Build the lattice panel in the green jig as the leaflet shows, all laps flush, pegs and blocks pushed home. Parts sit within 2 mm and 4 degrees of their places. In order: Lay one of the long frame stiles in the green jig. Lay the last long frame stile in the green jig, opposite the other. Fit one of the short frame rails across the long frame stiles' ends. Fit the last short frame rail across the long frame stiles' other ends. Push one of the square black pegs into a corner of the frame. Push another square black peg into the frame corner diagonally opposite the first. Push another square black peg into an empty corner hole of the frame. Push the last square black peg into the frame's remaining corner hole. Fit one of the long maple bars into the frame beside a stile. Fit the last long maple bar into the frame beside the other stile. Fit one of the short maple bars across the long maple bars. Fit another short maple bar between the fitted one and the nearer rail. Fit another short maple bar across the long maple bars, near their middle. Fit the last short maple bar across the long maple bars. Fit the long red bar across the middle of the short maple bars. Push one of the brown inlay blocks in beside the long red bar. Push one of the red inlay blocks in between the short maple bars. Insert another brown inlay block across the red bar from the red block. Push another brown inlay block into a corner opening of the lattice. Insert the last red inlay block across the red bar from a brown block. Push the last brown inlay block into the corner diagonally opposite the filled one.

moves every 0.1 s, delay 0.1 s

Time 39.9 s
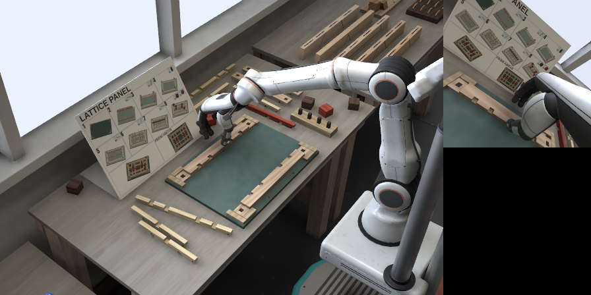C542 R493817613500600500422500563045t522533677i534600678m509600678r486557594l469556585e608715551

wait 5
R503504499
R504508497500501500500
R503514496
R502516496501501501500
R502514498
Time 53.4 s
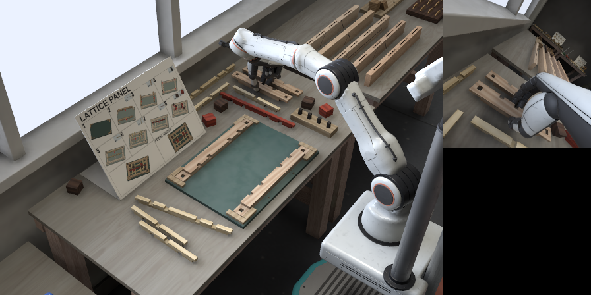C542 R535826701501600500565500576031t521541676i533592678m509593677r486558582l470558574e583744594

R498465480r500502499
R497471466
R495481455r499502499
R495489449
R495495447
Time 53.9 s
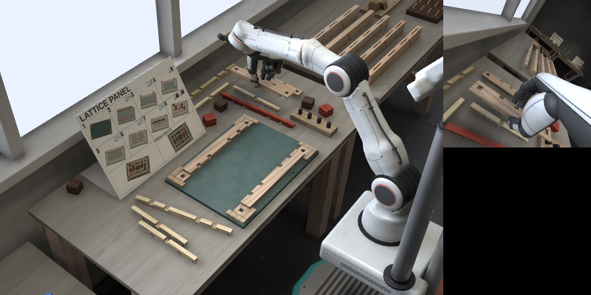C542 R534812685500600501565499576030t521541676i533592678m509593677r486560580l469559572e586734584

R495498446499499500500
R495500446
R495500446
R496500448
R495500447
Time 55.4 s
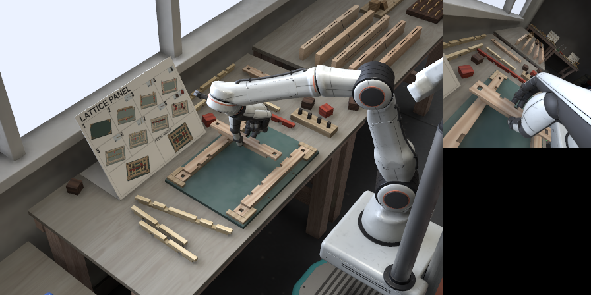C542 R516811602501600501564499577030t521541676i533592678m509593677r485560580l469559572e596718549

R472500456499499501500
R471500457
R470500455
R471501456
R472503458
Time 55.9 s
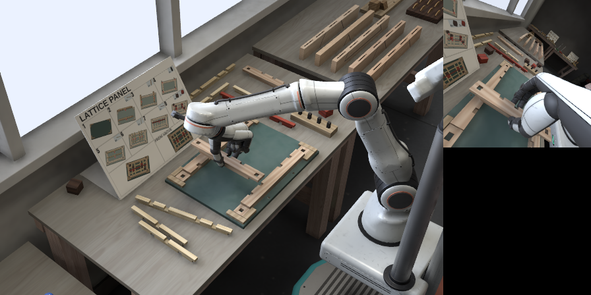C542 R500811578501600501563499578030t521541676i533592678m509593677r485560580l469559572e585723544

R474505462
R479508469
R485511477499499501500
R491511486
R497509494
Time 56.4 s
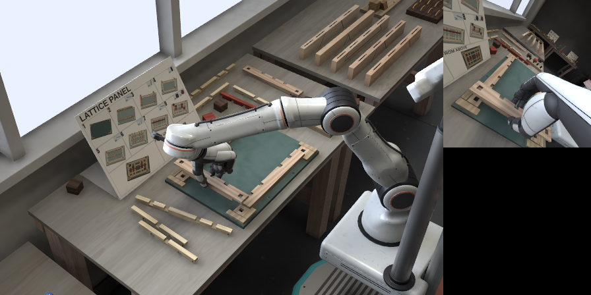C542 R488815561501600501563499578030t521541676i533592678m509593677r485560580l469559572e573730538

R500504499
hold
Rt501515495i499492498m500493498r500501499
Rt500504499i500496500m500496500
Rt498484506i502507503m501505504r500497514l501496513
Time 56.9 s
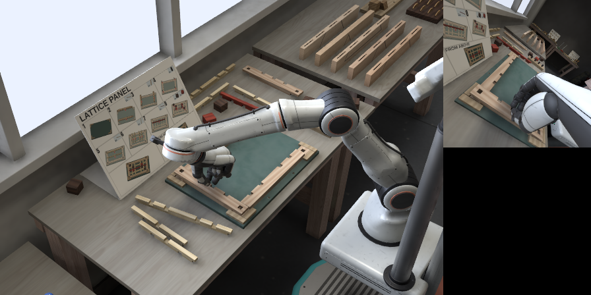C542 R488817560500600500562500578000t523563670i532581675m508583674r486560579l469559572e572731538

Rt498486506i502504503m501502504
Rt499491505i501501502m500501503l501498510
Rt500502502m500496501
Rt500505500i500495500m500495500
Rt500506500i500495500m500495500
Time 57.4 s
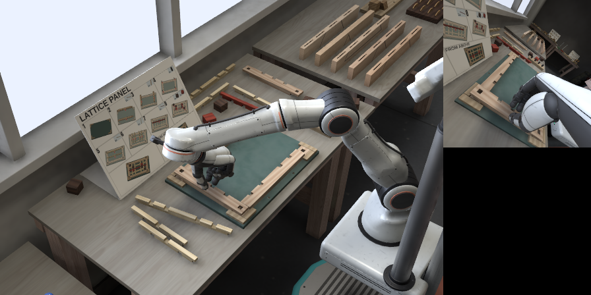C542 R488817560500600500562500578010t521551677i534583678m509583678r486557593l470555585e572731538

Rt500506500i500495500m500494500
Rt500499500i500499500m500501500
Rt500490500i500508500m500508500
Rt500484500i500515500m500514500
Rt500482500i500516500m500517500
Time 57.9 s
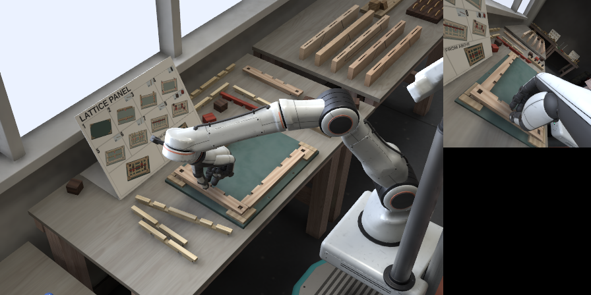C542 R488817560500600500562500578012t521550677i534583678m509584678r486557593l470555585e572731538

Rt500485500i500514500m500514500
Rt500491500
hold
hold
hold
hold
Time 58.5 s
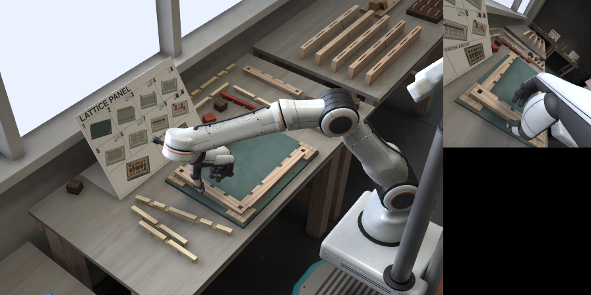C542 R488817560500600500562500578046t521533677i534600678m509600678r486557593l470555585e572731538

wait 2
R503504500501500500500
R505508501502500501500
R505513501502500502500
R504514500
R503513500
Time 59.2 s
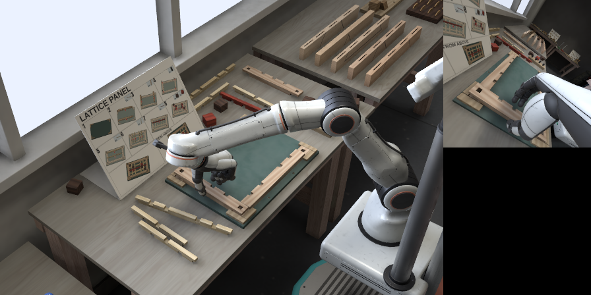C542 R489822560499600502563499578046t521533677i534600678m509600678r486557593l470555585e573730538

R501509500
hold
hold
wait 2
Rt500505500i500497500m500497500
Rt500507500i500495500m500495500
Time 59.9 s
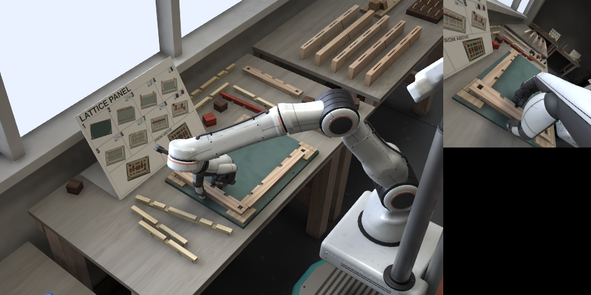C542 R489825560499600502563499578046t521533677i534600678m509600678r486557593l470555585e572731537

Ri500495500m500495500
Rt500505500i500495500m500495500
Rt500500499i500495500m500495500
Rt500501500i500499500m500499500
Rt501510498i499496499m500497499r500500499l500500499
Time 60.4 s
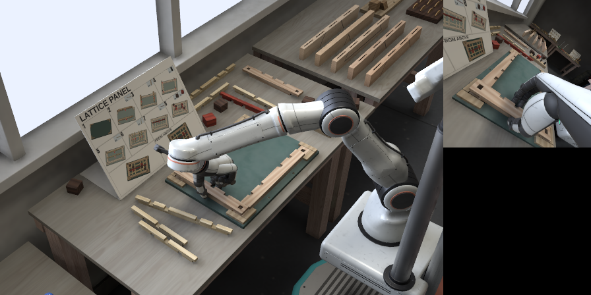C542 R489825560499600502563499578034t521539677i534593678m509594678r486557593l470555585e572731537

Rt502520495i499494498m500494497r500500496l501500496
Rt502524493i498490497m499490496
Ri499489497r500500496l501501496
Rt502522494i499488497m499489496r500501496l501501496
Rr500501496
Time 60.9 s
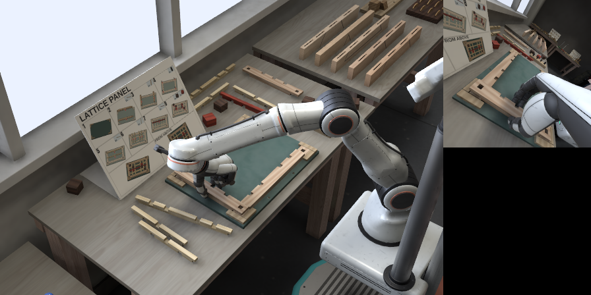C542 R489825560499600502562499578030t521541676i533593678m509593678r486557589l470556581e572731537

Rr500501496l501501497
Rr500501496l500501497
R502496500
R502492500r500501496l500501497
R501487500499500499500
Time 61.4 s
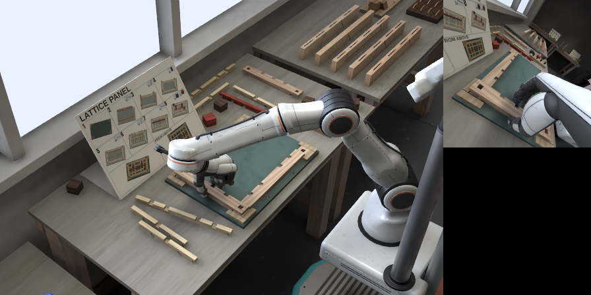C542 R489825560499600502563499578030t521541676i534593678m509593678r486558583l470557575e572731537

R501485500498500499500
R502487499498500499500r499502498l500501499
R502491499
R501495500499499499500
hold
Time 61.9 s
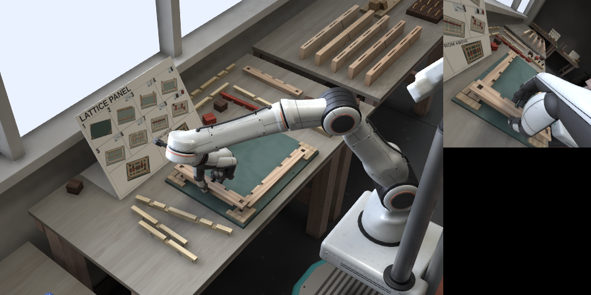C542 R489819560500600500562500578030t521541676i534593678m509593678r486560580l469559573e573730538

R501499500500500500500
hold
hold
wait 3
R501500499500501500500
R500501498501501500500
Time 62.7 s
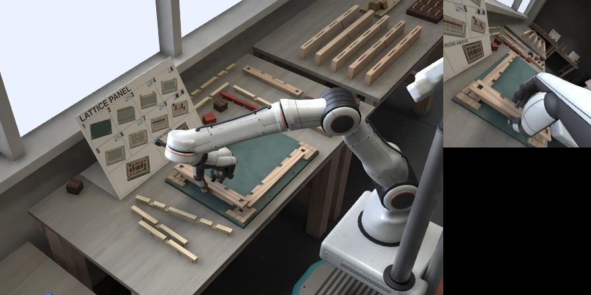C542 R489818559501600499562500578030t521541676i534593678m509593678r485560580l469559573e573730538

R500503499
R501504500
R502505500
R501504500
R501503500
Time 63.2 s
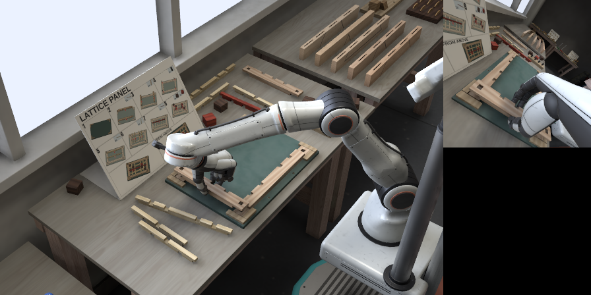C542 R489821559501600500563499578030t521541676i534593678m509593678r485560580l469559573e572731537

R502503500
R502502500
R501502500
R501502501
R502502501
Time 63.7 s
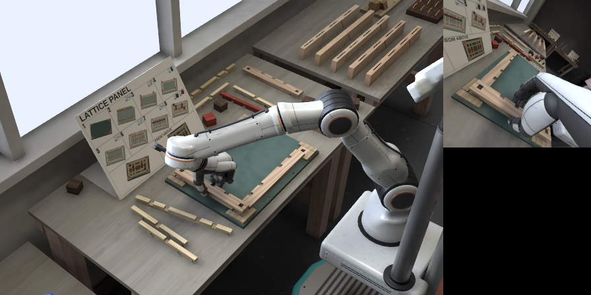C542 R489823559501600500563499578030t521541676i534593678m509593678r485560580l469559573e572731537

R502501501
R502501501
R502502501
R502502501
R501502500
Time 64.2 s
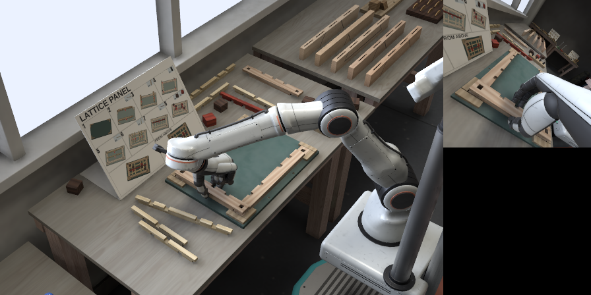C542 R489825559501600500563499578030t521541676i534593678m509593678r485560580l469559573e572731538

R500502500
R501502500
R501502500
hold
hold
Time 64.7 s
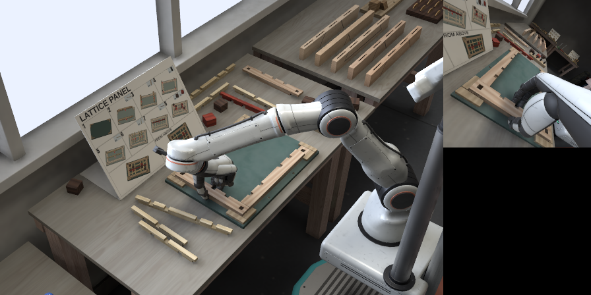C542 R489826559501600500563499578030t521541676i534593678m509593678r485560580l469559573e571732537

hold
Rt501517496i498491498m500492497
Rt500506499i499497499m500497499
Rt500499500i500501500m500501500
Rt500499500
Rt500499500i500502500m500502500
Rt500498500i500502500m500502500
Rt500494500i500506500m500506500r500499502l500499502
Rt500493500m500505500r501496504l500500504
Rt500496500m500503500r500498508l500499505
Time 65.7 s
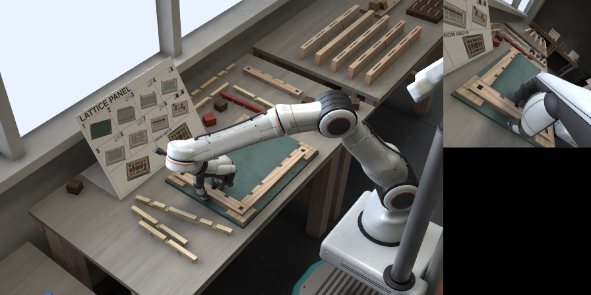C542 R489826559501600500563499578039t521537677i534597678m509597678r485560580l469559573e571732537

Rr500499506l502496505
Rr500500504l501497505
Rr500500503l500500504
Rr500500503l500501504
Rr500500503
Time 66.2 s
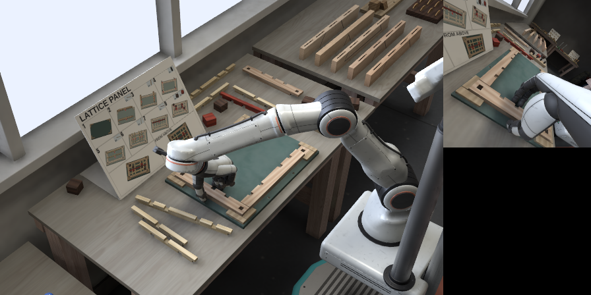C542 R489826559501600500563499578047t521533677i534600678m509600678r486557589l469556581e571732537

Rr500500503
Rr500500503l501499501
R501495500l501499501
R501490500
R501481500
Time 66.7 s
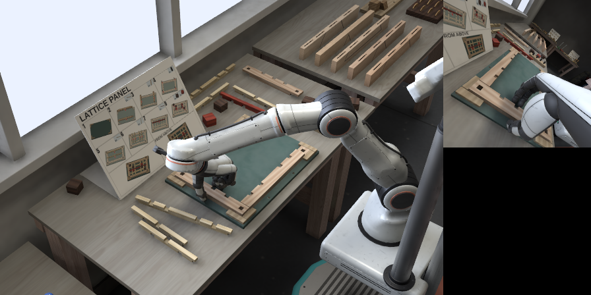C542 R489825559501600500563499578046t521533677i534600678m509600678r486557594l470555584e571732537

R501475500
R501473500
R501475501
R502482501
R501490500
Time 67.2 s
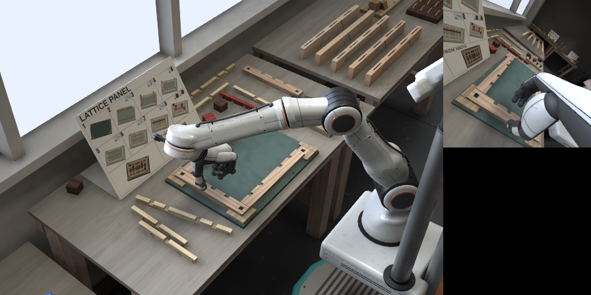C542 R489813559501600500563499578046t521533677i534601678m509600678r486557594l470555585e574730538

R501495500
hold
hold
hold
B500495500
B499485500
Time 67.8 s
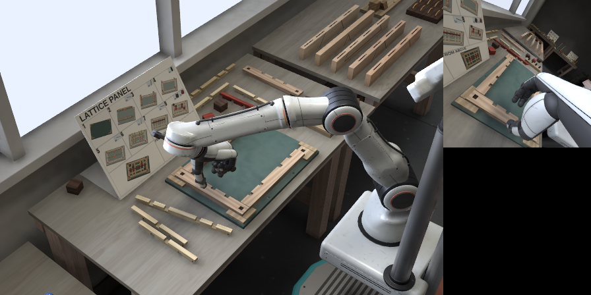C542 R489811559501600500563499578046t521533677i534601678m509600678r486557594l470555585e574730538

B499474500
B498465500
B498456500
B498448500
B498441500
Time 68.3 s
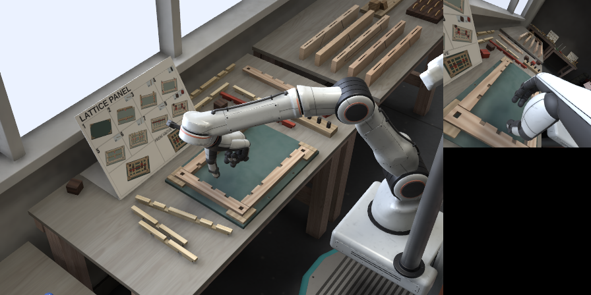C542 R501811573501600501563499578046t521533677i534600678m509600678r486557594l470555585e584730549

B497437500
B496434500
B497434500
B497433500
B497434500
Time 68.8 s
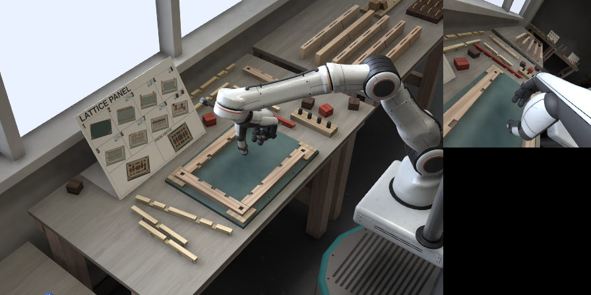C542 R524811599501600500563499578046t521533677i534601678m509600678r486557594l470555585e607730575

B497438500
B497442500
B498449500
B498458500
B498467500
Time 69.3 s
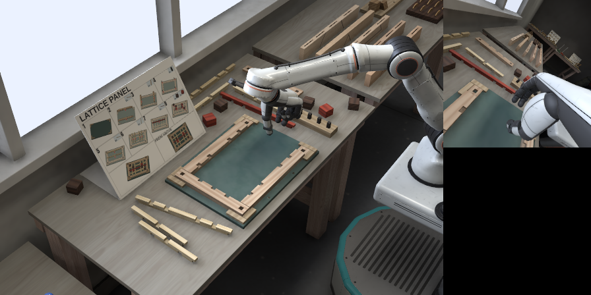C542 R545811622501600500563499578046t521533677i534601678m509600678r486557594l470555585e628730599

B499476500
B500487500
hold
hold
hold
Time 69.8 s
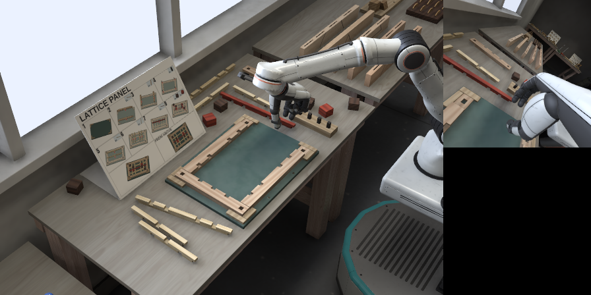C542 R550811629501600500563499578046t521533677i534601678m509600678r486557594l470555585e635730607

hold
R501499506
R501499513
R501499524
R501499533
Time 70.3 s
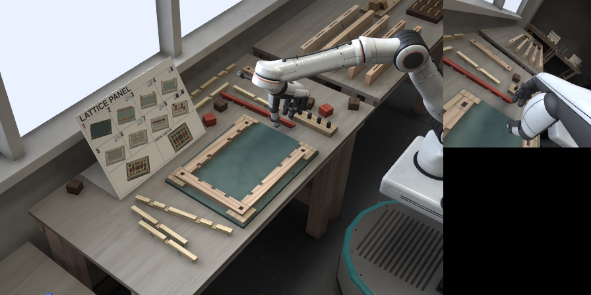C542 R550811632501600500563499578046t521533677i534601678m509600678r486557594l470555585e635730608

R500499544
R500499550500501500500
R500499552
R500498553
R500498552501501501500
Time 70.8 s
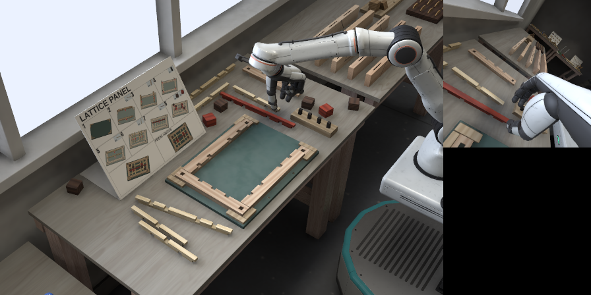C542 R550811658502600499563500577046t521533677i534601678m509600678r486557594l470555585e634731616

R500498553
R500499552
R500499552
R499499552
R499500553501501501500
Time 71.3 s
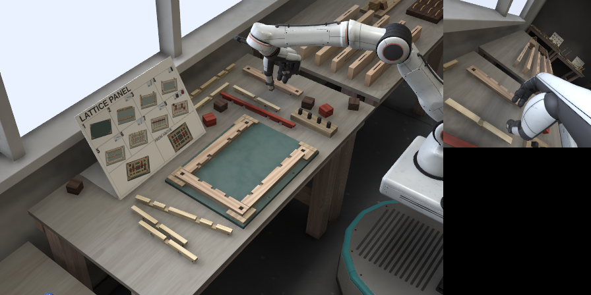C542 R549811686501600499564500577046t521533677i534601678m509600678r486557594l470555585e630735627

R500503550
R500507547
R500512536
R500515525
R500513513
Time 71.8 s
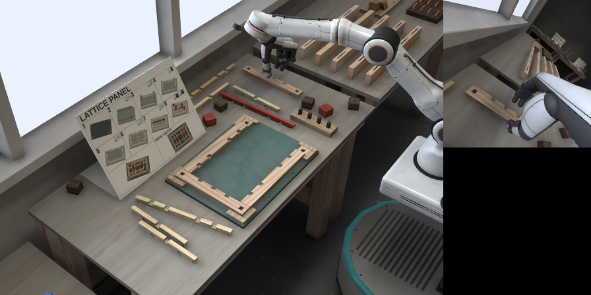C542 R548816710501600499565500576046t521533677i534601678m509600678r486557594l470555585e625745639

R500510505
hold
R501501499
R501499499
hold
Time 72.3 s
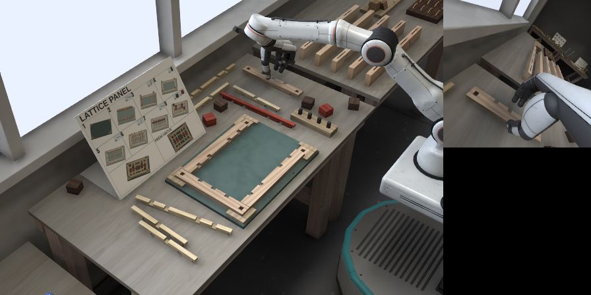C542 R548820713501600500565500576046t521533677i534601678m509600678r486557594l470555585e624746640

hold
hold
R501499500
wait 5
R500505501
R499511501500501500500
R500516501
R501517500500500500500
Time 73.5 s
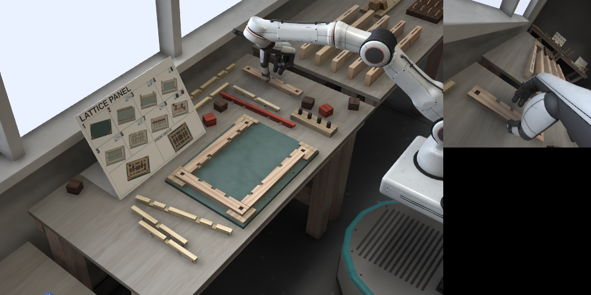C542 R548823713501600500565500576046t521533677i534601678m509600678r486557594l470555585e623748641

R501515500
R501511500
hold
R501500500
hold
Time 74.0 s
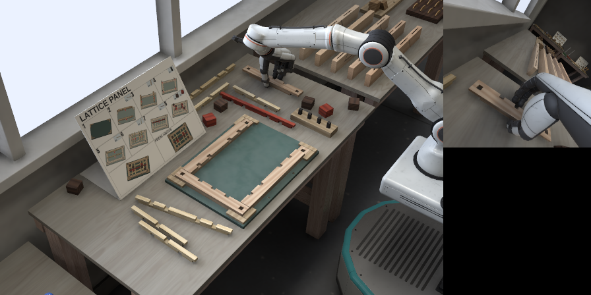C542 R548829713501600500565500576046t521533677i534601678m509600678r486557594l470555585e622749641

hold
Rt500504500i500496500m500497500
Rt500506500i500494500m500495500
Ri500494500m500495500
Rt500505500i500494500m500495500
Rt500505500i500494500m500495500
Rt501500500i500498500m500494500
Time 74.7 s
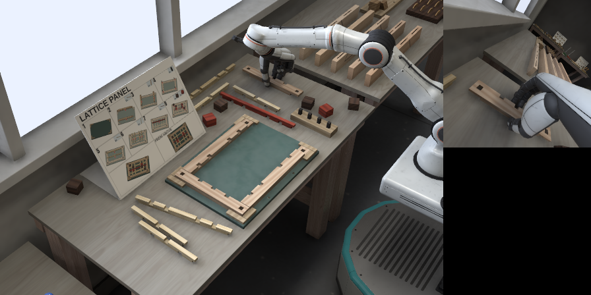C542 R548829713501600500565500576035t521538677i534594678m509595678r486557594l470555585e622749641

Rt501505499i499496499m500498499
Rt501514496i499493497m500495497r500500497l500501497
Rt502524493i498490497m500492496r500500496l501500496
Rt502524493i498489497m499491496r500500496l501501496
Ri498488497m499490496r500500496l501501496
